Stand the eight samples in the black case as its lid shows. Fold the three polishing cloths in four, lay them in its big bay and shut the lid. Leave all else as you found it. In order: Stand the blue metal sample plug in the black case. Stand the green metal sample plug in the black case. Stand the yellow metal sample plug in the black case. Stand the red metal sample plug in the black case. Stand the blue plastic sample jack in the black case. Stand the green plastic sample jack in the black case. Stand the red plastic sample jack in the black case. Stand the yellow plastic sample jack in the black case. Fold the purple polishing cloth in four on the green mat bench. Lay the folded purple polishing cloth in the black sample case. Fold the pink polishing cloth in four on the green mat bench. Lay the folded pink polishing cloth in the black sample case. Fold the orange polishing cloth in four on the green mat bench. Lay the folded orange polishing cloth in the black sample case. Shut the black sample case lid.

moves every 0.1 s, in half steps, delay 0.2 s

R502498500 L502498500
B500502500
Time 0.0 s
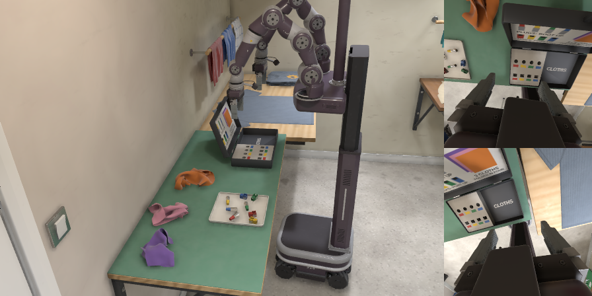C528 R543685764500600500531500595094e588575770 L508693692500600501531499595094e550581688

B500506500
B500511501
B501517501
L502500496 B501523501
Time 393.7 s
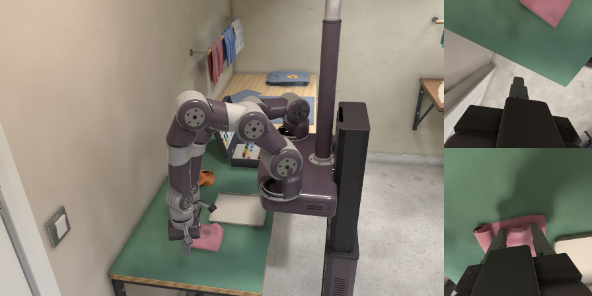C528 R458762555501600500519500598058e482641565 L458727490499600509600501507000e475602488

hold
hold
hold
R499498494
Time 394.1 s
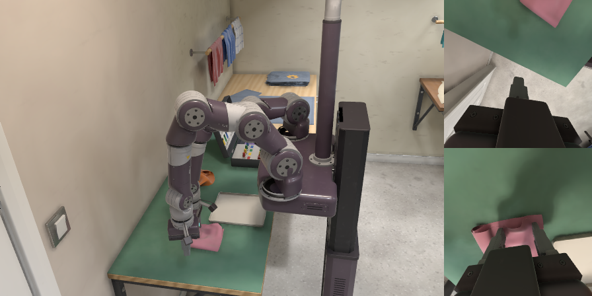C528 R458762556501600500519500598058e482640565 L458727490499600509600501507000e475602488

R498494486
R502472484
R510448483
R522442463502500500500
R530450444506500499500
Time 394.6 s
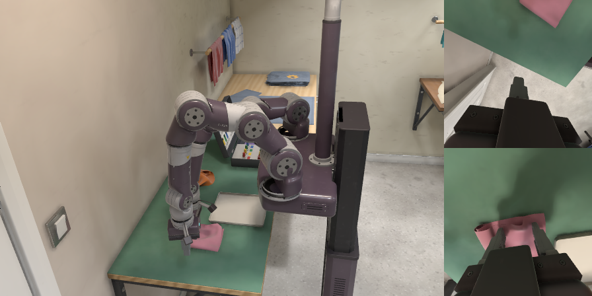C528 R458758554501600500519500598058e484636563 L458727490499600509600501507000e475602488

R529464440
R524474451504500498500
R515486472
hold
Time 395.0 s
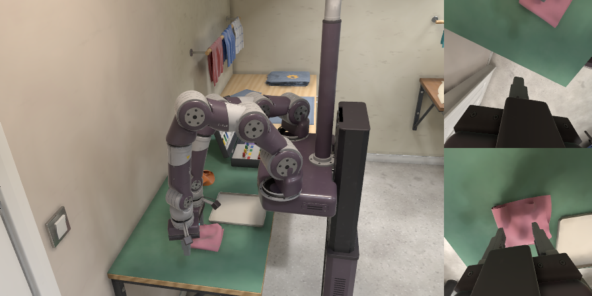C528 R463749543501600503519496598058e489629554 L458727490499600509600501507000e475602488

hold
hold
R503508494500500500495
R504520485500502500489
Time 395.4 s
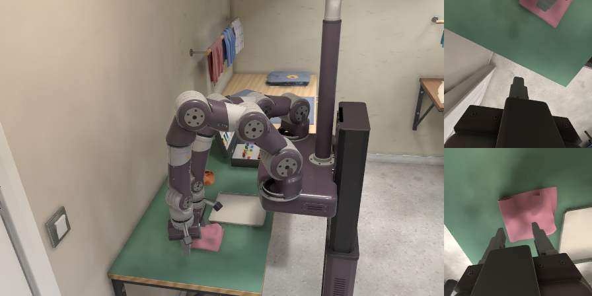C528 R464748541502600504519496598058e490629553 L458727490499600509600501507000e475602488

R504528481
R502532482
R503534488500502500500
R504532496
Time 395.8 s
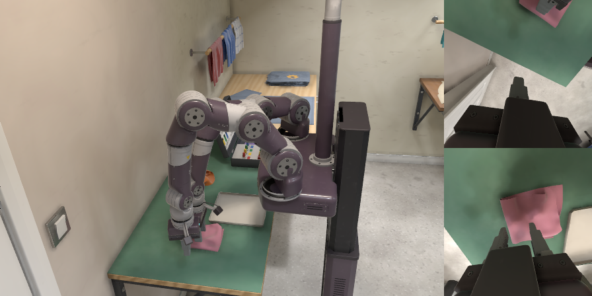C528 R464753537502600504520495598047e490635551 L458727490498600509600501507000e475602488

R502530500
R502528502498500502500
R502522502
R502514502
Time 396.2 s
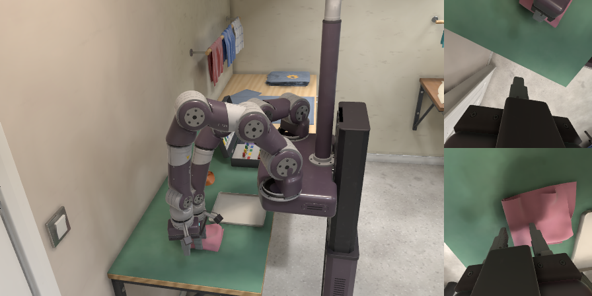C528 R464760536502600504521495598047e489641550 L458727490498600509600501507000e475602488

R502506500
hold
hold
hold
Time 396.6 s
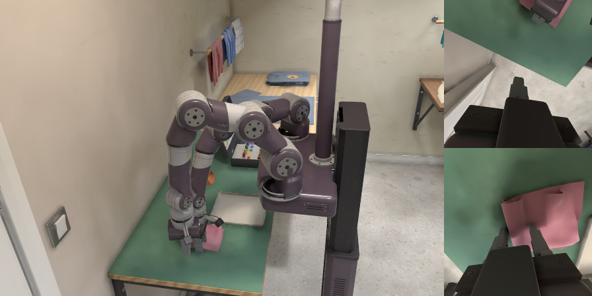C528 R464762536502600504521496598047e489643550 L458727490498600509600501507000e475602488

hold
R502502504500500500494
R503502506500500500488
R505502507
R505502507500500500492
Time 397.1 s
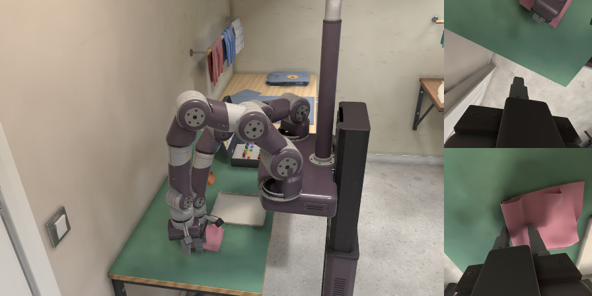C528 R464762536501600504521496598035e489643550 L458727490498600509600501507000e475602488

R505502509
R505502509500500500496
R505502511
R505502509
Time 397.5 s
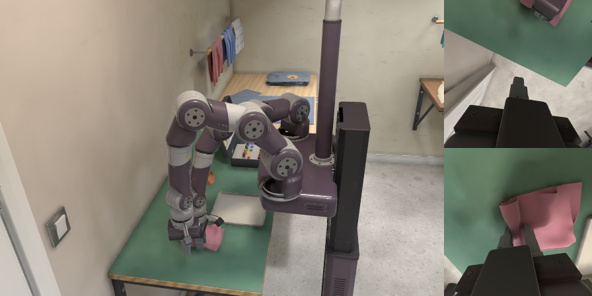C528 R465762537501600504521496598023e489642550 L458727490498600509600501507000e475602488

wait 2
R505502505
hold
R505502505500500498493
R505502505
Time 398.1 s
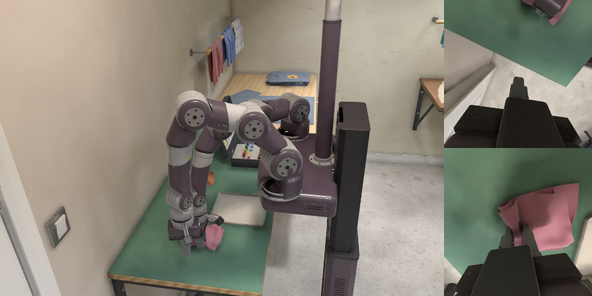C528 R465762538501600504521496598023e489642551 L458727490498600509600501507000e475602488

R505502507500500500493
R505502507
R505502507500500500494
R505502509
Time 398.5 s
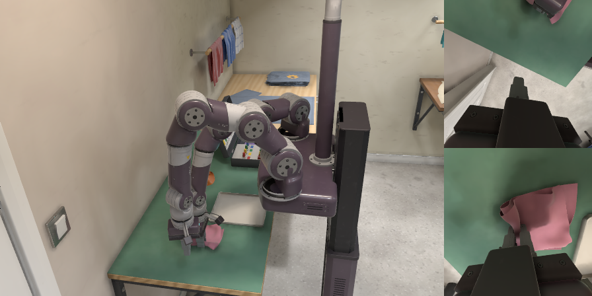C528 R465762539501600504521496598013e489642551 L458727490498600509600501507000e475602488

R505502511500500500494
R505502511500500500494
R505502511500500500494
hold
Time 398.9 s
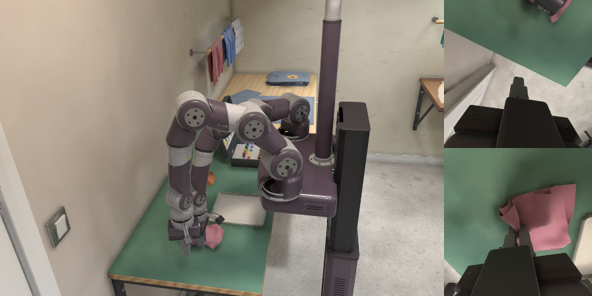C528 R465762540501600504521496598011e488641552 L458727490499600509600501507000e475602488

hold
hold
R505490505
R507476507
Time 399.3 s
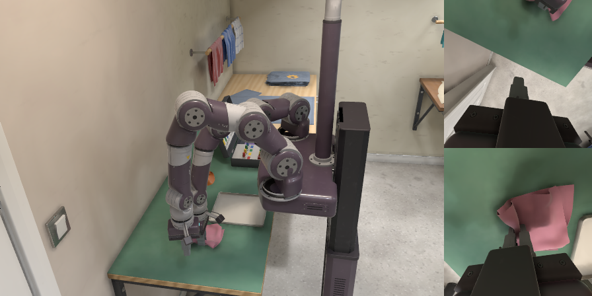C528 R465762541501600504521496598011e488641552 L458727490498600509600501507000e475602488

R505460511
R506450513
R506446519
R507444523
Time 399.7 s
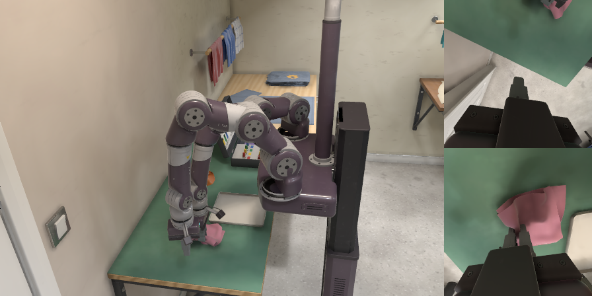C528 R466755543501600503521496598011e488634554 L458727490499600509600501507000e475602488

R507444527
R510446531
R512446533
R512446533
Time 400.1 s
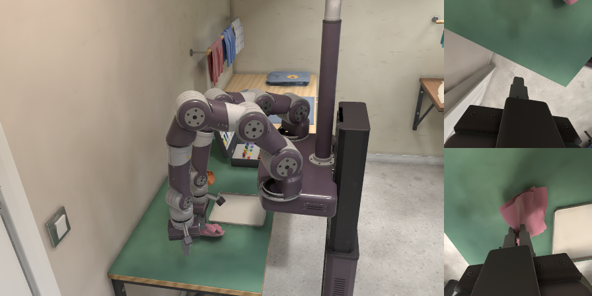C528 R467744548501600503521496598011e490622558 L458727490499600509600501507000e475602488

R512448533
R512450533
R511458529
R509470521
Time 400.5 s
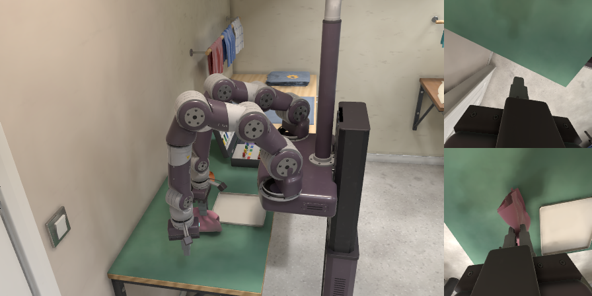C528 R469733555501600503521496598011e492612563 L458727490499600509600501507000e475602488

R505484511
hold
R502498502
hold
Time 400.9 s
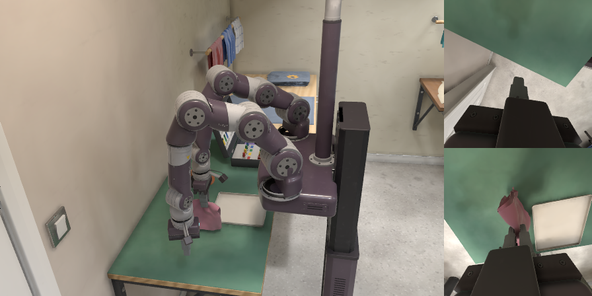C528 R470729557501600504521496598011e493608565 L458727490499600509600501507000e475602488

hold
hold
hold
hold
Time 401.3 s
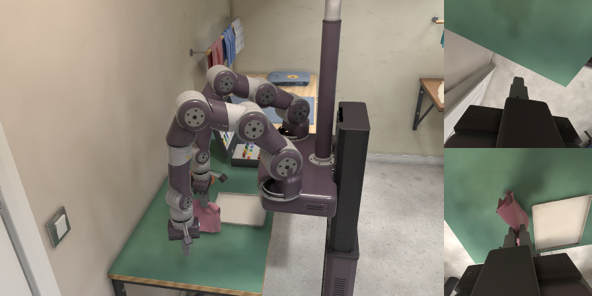C528 R470729558501600504521496598011e493608565 L458727490499600509600501507000e475602488

hold
hold
hold
hold
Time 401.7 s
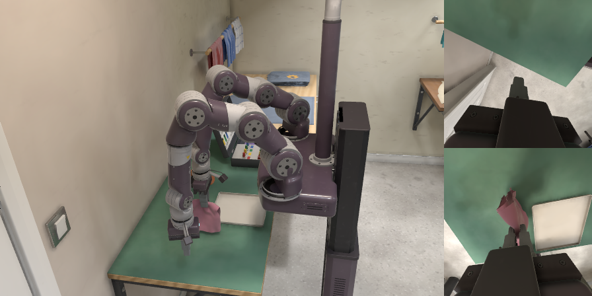C528 R470729557501600504521496598011e493608565 L458727490499600509600501507000e475602488

hold
hold
hold
hold
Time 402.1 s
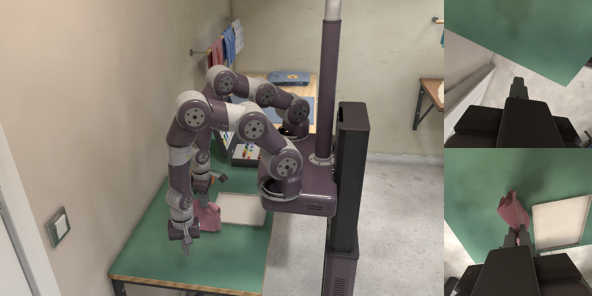C528 R470729557501600504521496598011e493608565 L458727490499600509600501507000e475602488

hold
hold
hold
hold
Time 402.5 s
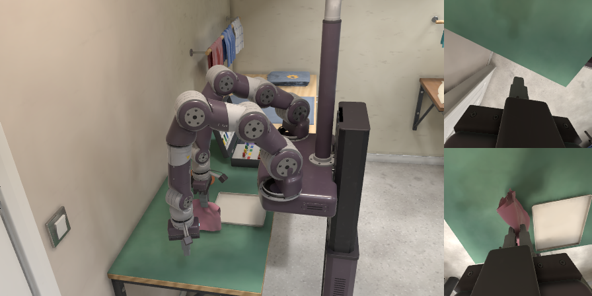C528 R470729557501600504521496598011e493608565 L458727490499600509600501507000e475602488

hold
hold
hold
hold
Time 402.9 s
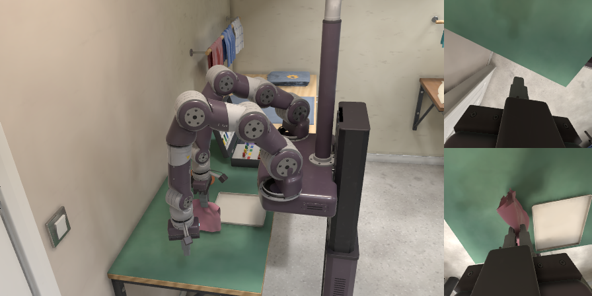C528 R470729557501600504521496598011e493608565 L458727490499600509600501507000e475602488

hold
hold
hold
hold
